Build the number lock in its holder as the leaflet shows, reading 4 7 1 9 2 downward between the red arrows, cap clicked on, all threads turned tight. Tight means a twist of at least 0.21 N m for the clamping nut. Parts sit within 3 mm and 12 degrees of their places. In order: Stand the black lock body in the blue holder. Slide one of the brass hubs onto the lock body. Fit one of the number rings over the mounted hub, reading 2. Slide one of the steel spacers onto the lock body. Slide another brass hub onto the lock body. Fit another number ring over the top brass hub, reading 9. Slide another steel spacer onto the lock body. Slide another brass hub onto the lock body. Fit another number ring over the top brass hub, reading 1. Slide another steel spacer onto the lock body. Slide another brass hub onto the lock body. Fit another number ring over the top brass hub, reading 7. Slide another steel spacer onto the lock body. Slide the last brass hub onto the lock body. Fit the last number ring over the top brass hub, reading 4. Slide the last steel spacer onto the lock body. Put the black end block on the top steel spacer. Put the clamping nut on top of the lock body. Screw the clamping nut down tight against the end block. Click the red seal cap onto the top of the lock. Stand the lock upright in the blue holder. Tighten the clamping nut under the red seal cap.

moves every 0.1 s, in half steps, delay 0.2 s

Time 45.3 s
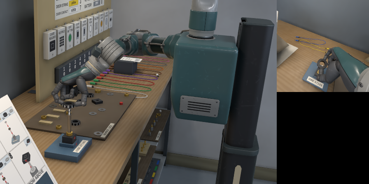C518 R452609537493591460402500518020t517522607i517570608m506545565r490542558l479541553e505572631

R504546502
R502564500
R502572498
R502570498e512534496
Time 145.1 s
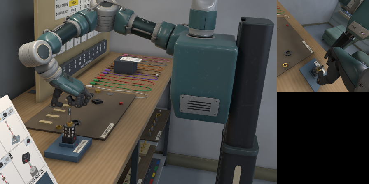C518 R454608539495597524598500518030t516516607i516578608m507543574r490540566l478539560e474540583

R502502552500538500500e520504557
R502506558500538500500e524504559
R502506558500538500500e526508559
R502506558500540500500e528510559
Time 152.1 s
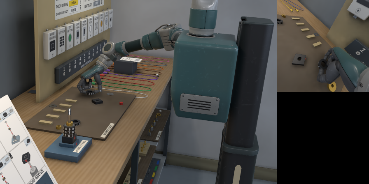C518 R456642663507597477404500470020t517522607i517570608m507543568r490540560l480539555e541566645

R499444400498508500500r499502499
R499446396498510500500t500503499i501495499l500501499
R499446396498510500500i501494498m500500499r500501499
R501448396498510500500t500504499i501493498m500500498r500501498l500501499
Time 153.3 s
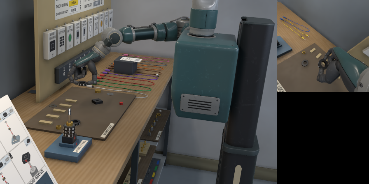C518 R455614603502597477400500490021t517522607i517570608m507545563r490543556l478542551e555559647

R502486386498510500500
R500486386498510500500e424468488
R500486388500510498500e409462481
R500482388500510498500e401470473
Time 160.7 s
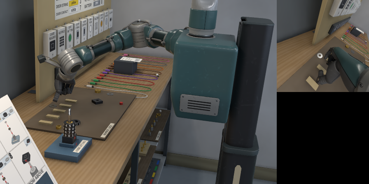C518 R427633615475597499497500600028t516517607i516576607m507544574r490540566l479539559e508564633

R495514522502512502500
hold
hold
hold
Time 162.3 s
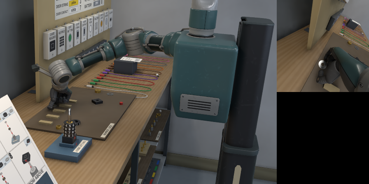C518 R422646629475597504515500599026t517519607i516575607m507544574r490540566l479539559e503570629

Ri500495500
Ri500495500
Rt500496500i501495500
Ri501495500
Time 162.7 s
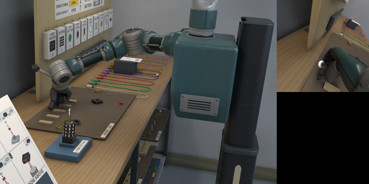C518 R422646629475597504515500599018t517524607i517569608m507544574r490540566l479539559e503570629

Ri501495500
Ri500495500
Ri500496500
Ri500496500
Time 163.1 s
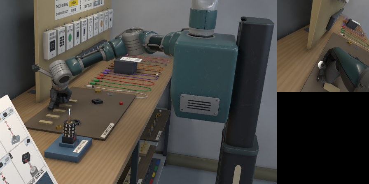C518 R422647629475597504515500599018t517520606i518562607m507544574r490540566l479539559e503570629

Rt500502500i500499500
Rt500505499i500498499m500500498r500501498l500501499
Rm500500497r500500497l501500497
R500490498i501496498m500500497l501500497
R502474498m500500497r500500497l501500497
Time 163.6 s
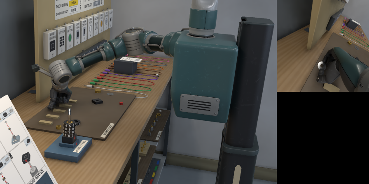C518 R422646629475597504515500599017t517521607i518561608m507544574r490540565l479539559e503570629

R504452488502496500500t500501499i501496498m500500497r500500497
R511436472502490500500t499500499i500497498m500500497e514470512
R520432447500480500500r499501499l500501499e516464515
R526436427500474500500
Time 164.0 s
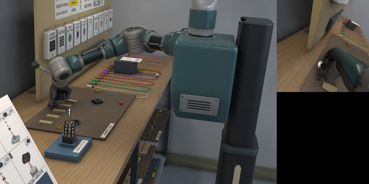C518 R422642628475597504514500599016t517522607i518562608m507544569r491540561l479539555e504568630

R529440415500470500500t500501499
R529438415500470500500
R531442413500468500500t500502499i500497499
R533448411500468498500t500503499i501495498m500500499r500501499e504474502
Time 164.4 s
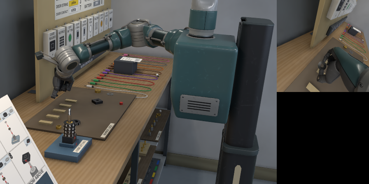C518 R426628615474597500497500600017t516521607i518562608m507544568r490541560l479540554e507562633

R533452409500468498500l500501499e498474498
R531458405500468500500t500503499m500500498r500501498e490476492
R533466403500470500500r500501498
R533468401500470500500i501495498l500500499
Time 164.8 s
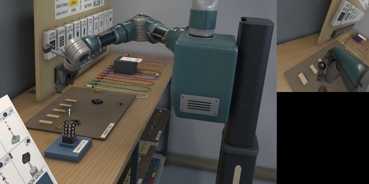C518 R432617597475597494475500597016t517522607i518562608m507544567r490541560l479540554e508556633

R533474401500468500500
R535480399500468498500
R535482399500470498500t499501498i500496498e463488471
R535482399500470500500m500500501r500500501l501500501e461484467
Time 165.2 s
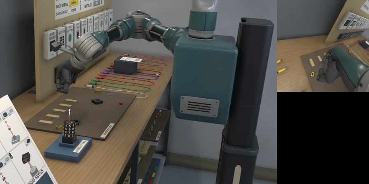C518 R438610577477597488454499589016t517522607i518562608m507544565r490542558l478541553e504554630

R533484403500470500500m500500502e461486463
R533490409500472500500t500501499r500499502l500499502e463494465
R529498415500474500500e463498463
R526506423500476500500e465502461
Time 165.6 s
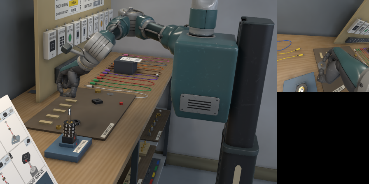C518 R446607554480597483434500575016t516522606i518562608m507544567r490542559l479541553e493550620

R522510439500480498500
R515510458500486500500
R509506478
R504502492500498500500
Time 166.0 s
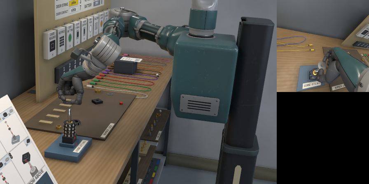C518 R451608539484597480423500564016t517522607i518562608m507544567r490541560l478540554e487551613

hold
hold
R504508498
R506518496
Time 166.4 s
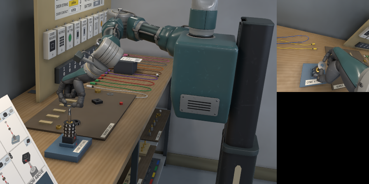C518 R451608538484597480422500562016t517522607i518562608m507544567r490541560l478540554e486551613

R506526496
R502528498
R500530498
R500528498
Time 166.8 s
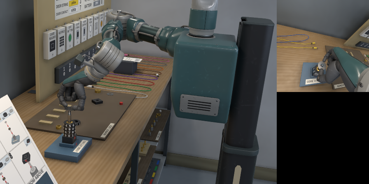C518 R452611538484597480422500562016t517522607i518562608m507544567r490541560l478540554e486553613

R502530498e500512502
R502532498
R502526498
R502518498
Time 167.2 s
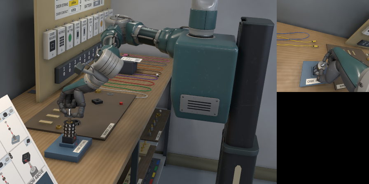C518 R452618538484597480422500562016t517522607i518562608m507544567r490541560l478540554e486557612

hold
hold
hold
Rt500501500i501498499
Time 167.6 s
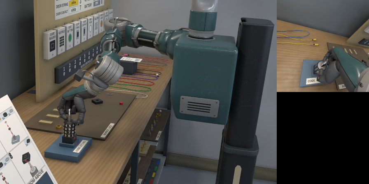C518 R452622538484597480422500562016t517522607i518562608m507544567r490541560l478540554e485559612

Rt499500500i500499500
Rt500499500i500501500
Rt500498500i500502500
Rt500497500i500503500
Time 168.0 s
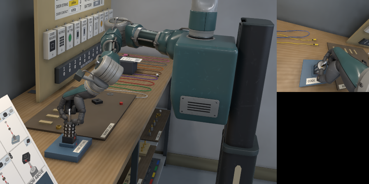C518 R452622538484597480422500562016t517522607i518562608m507544567r490541560l478540554e485559612

Rt500497500i499509500m500500503r500500502l500500502
Rt500499500m500500505l501499503
Rt500502500m500500505r500500502
Rt500503500m500500504r500500502l501499502
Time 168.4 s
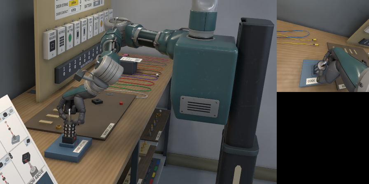C518 R452622538484597480422500562023t516518607i517569608m507544569r490541561l478540556e485559612

R500498498t500503500r500500502l500500502
R502486498r500500502
R502468496500504500500r500500502
R502446502500510500500i500500499
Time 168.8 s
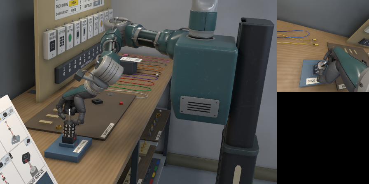C518 R452622538484597480422500562022t516521607i517572608m507544574r490541564l479539559e485559612

R498428508500520500500r500499501
R491444532500528500500e510470508
R480490561500530498500e525488529
R473532583502530498500
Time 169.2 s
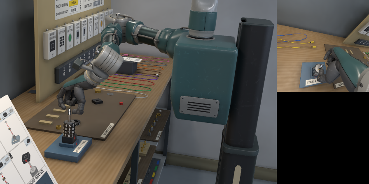C518 R452612539482597481427500568021t516522607i517572607m507544574r490541566l478539559e485555612

R471554587502528498500
R474566577500528500500
R478576567500528500500
R482580557502528500500e514542514
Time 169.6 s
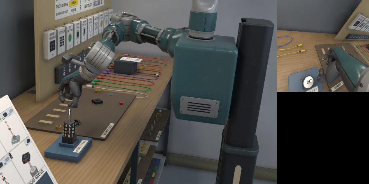C518 R447615554480597486443500582021t516522607i517572607m507544574r490540566l478539559e491556619

R484582550502526500500e508540506
R487572540500522500500e504534500
R493554528500516500500
R495530516502510500500
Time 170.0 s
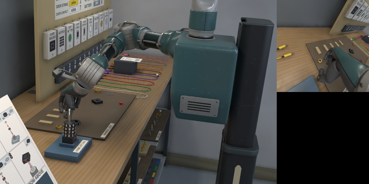C518 R442632568478597490460500591021t516522607i517572607m507544574r490540566l478539559e494565622

R500512506
hold
hold
hold
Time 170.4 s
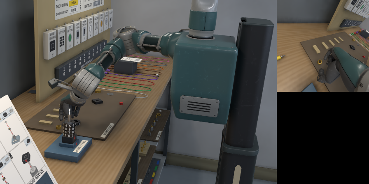C518 R441640572477597492467500594021t516522607i517572607m507544574r490540566l478539559e495569622

R494506502
R486514506
R484522507498500500500
R486524508
R492520504
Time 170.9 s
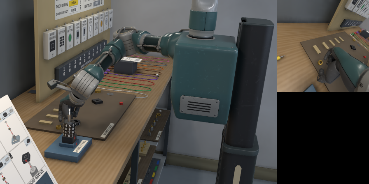C518 R439642573478597492467500594021t516522607i517572607m507544574r490540566l478539559e495570622

R498516500
hold
hold
hold
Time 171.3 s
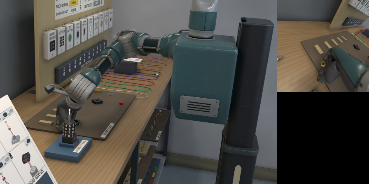C518 R438646574478597492467501594021t516522607i517572607m507544574r490540566l478539559e495572622

Rt501505500i500496501
hold
Ri501495500
Ri500495500
Rt500501500i500495500
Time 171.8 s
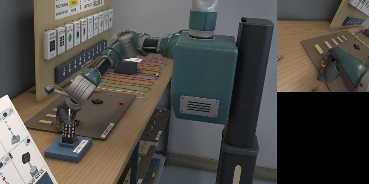C518 R438646574478597492467501594016t517525607i517569608m507544574r490540566l478539559e495572622

Rt500502500i500495500
Rt500503500i501495500
Rt500504500i500495500
Rt500501500i500499500
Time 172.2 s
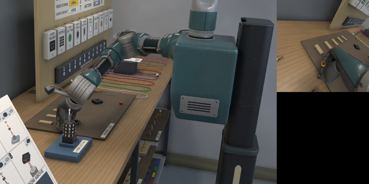C518 R438646574478597492467501594011t517528607i518563608m507544574r490540566l478539559e495572622

Rt500501498i500498498
Rt501503497i501496497m500500497r500500497l501501498
Rt501505497i501494497
R502492498m500500497r500500497l501500497
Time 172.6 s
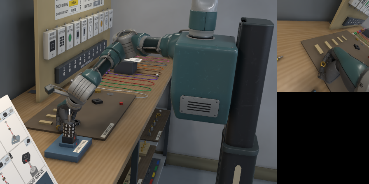C518 R438646574478597492467501594008t517529607i518561608m507544574r490540566l478539559e495572622

R502480498t500505498i501493497m500500497r500500497l500500498
R502464496500496502500m500500497r500500497l500500498e504474508
R502450494502488502500m500500497r500500497l500500498
R504450490502478500500
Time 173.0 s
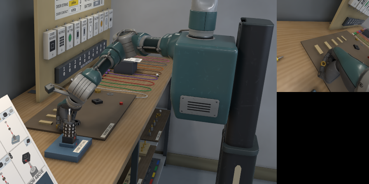C518 R438644574478597492467501594006t518531606i518561608m507544570r490540562l479540556e495571622

R506460486500470500500m500500497r500501497l500501498
R509470484500464500500
R507472484500462500500m500500497l500501498
R507472484500462500500t499504498r499501499l500501498
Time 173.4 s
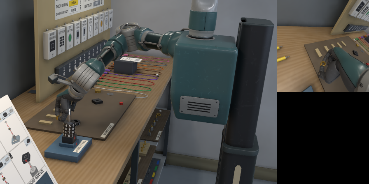C518 R438635573479597489454500589006t518531606i518561608m507544567r490540559l479540554e497565625

R507472484500462502500e527478523
R509472482500460502500m500501499r500501499
R509472482500462502500
R507472484500462500500
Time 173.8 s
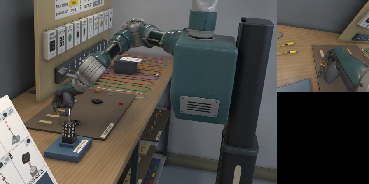C518 R440629569483597483429500571006t518532606i518561608m507544564r490541557l478542551e504560631

R507472484500462500500r500501499
R507472484500462502500e531480519
R507472482500462502500
R507472480500462500500
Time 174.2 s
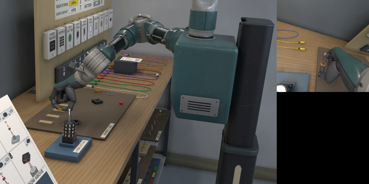C518 R441624566488597480414500552006t518532606i518561608m507545563r490542556l478542551e509558634

R507474480500462500500
R507476480498462502500
R509476480498462502500
R509476480500462502500
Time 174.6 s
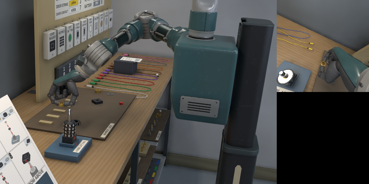C518 R442619563494597477403500526006t518532606i518561608m507545563r490543556l478542551e513554636

R509476478500462500500e510480502
R509478476500464500500e506480500
R509480476500464502500e504482498
R511482474500462502500e502486498
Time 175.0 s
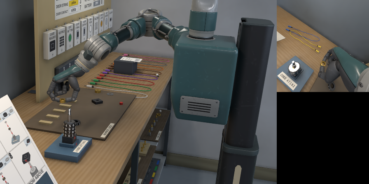C518 R444614559500597476400500499006t517532606i518561608m507545563r490543556l478542551e516551637

R511482474500462500500e498490498
R511482472500462500500e494492496
R511484472500462502500
R511486472500462502500
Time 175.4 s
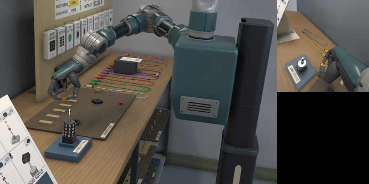C518 R446610554508597477405500469006t517532606i518561608m507545563r490543556l478542551e516547637

R511490472500464502500
R511494470500464502500
R511496470500462500500
R511498470502462500500e476510489
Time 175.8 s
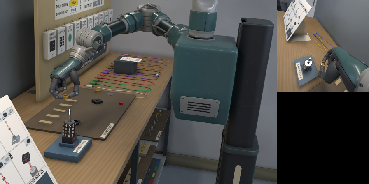C518 R449608548513597480417500444006t517532606i518561608m507545563r490543556l478542551e513548635

R513502470502462500500e474512487
R513504468500462502500e472516485
R513508470500462500500e472520485
R513508472500464500500e473516483
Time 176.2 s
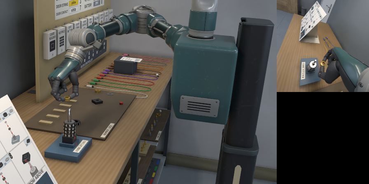C518 R451608543519597485435500424006t517532606i518561608m507545563r490543556l478542551e507550632

R513508472500468500500
R509504478500478502500
R504500490500490500500
R502500496500496500500
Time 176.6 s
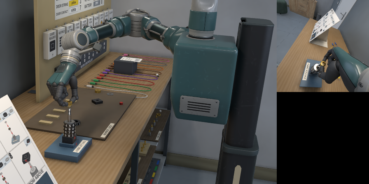C518 R454610537522597489456500410006t517532606i518561608m507545563r490543556l478542551e502553628

R502500498
hold
hold
R504514498502502500500
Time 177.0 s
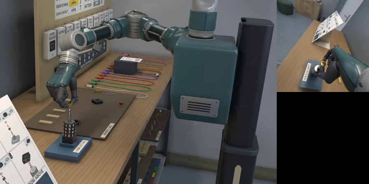C518 R454610537522597489459500409006t517532606i518561608m507545563r490543556l478542551e501553628

R504528498
R504532498
R502528498
R502524498
R500518498
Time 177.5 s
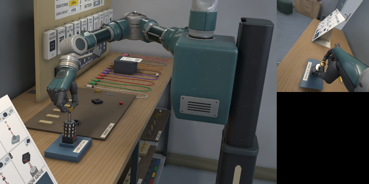C518 R454614537522597490458500409006t517532606i518561608m507545563r490543556l478542551e501555628

hold
R502502496t500503499i502492496
hold
hold
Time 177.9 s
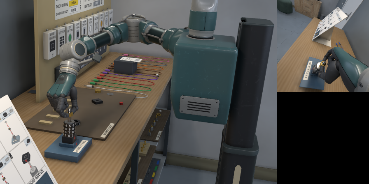C518 R454618537522597490458500409006t517532606i518561608m507545563r490543556l478542551e501557628

R502512498
R502524498
R502526498
R502518498e498504498
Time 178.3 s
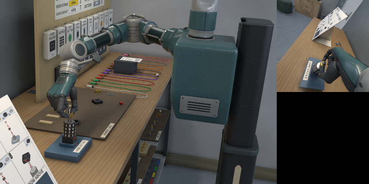C518 R454619537522597490458500409007t517531607i519561608m507545563r490543556l478542551e501558628

R502510498
hold
hold
Rt500502499i500496498
